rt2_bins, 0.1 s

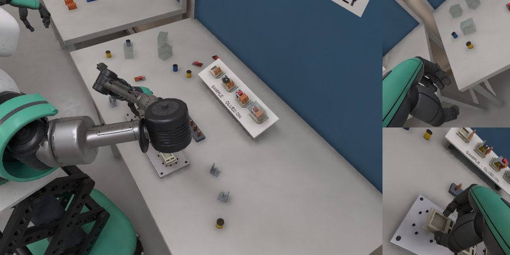R 409 -131 63, 1 0 -100, 94 -34 1, 17, tips 15 23 125, 15 67 126, 7 45 62, -10 43 56, -22 42 51. L 377 413 185, 1 0 -100, -97 26 -1, 39, tips 15 -20 124, 21 -74 125, 4 -74 125, -12 -75 122, -28 -77 109. Base. Camera -35 -720 846, 49 40 -77, 65 -76 2

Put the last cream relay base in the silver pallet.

0 128 128 124 128 128 128 249 128 128 128 128 128 128 128 128 128 128 128 128 128 128 128 128 128 128 128 128 128 150 128 128 128 128 128 128 128 128 128 128 128 128 128 128 128 128 128 128
